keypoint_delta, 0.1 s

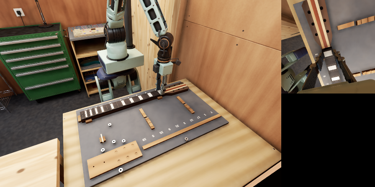R 114 501 646, 0 100 0, 41 0 -91, 39. Base. Camera 561, 0 64 77, 100 1 0

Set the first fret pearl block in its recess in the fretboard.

R500491499501500500501500500 B500500500
